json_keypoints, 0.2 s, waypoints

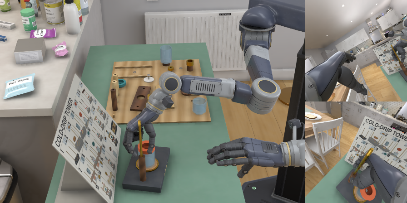R 632 -379 151, 25 23 -94, 64 -77 -2, 33, tips 14 23 124, 24 71 125, 7 72 125, -10 41 66, -22 39 57. L 712 -66 288, 26 -68 -69, -43 56 -71, 96, tips 15 12 123, 21 -106 124, 4 -106 125, -13 -107 122, -28 -104 102. Base. Camera 1501 203 1013, -72 -44 -54, -50 86 -3
{"right": {"points": [601.8, -405.8, 263.9, 614.8, -358.0, 151.4, 648.9, -399.1, 150.5], "thumb": [14.5, 23.0, 124.2], "index": [23.9, 71.0, 125.1], "middle": [6.7, 71.8, 125.1], "ring": [-9.6, 40.5, 65.5], "little": [-21.6, 39.0, 57.1]}, "left": {"points": [681.3, 14.9, 371.3, 686.9, -33.9, 247.4, 737.1, -98.7, 329.5], "thumb": [15.1, 12.0, 123.1], "index": [21.1, -105.7, 124.2], "middle": [4.0, -106.2, 125.3], "ring": [-12.5, -106.9, 121.5], "little": [-28.1, -104.4, 102.2]}, "base": [0.0, 0.0, 0.000]}

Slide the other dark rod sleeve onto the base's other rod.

{"right": {"points": [601.1, -406.5, 316.1, 613.9, -358.4, 203.6, 648.3, -400.0, 202.7], "thumb": [14.6, 23.1, 124.2], "index": [23.5, 71.5, 125.1], "ring": [-9.7, 40.3, 66.0], "little": [-20.6, 39.0, 58.9]}, "left": {"points": [681.0, 14.8, 371.6, 686.7, -33.9, 247.6, 736.8, -98.8, 329.6]}, "base": [0.1, 0.1, 0.000]}
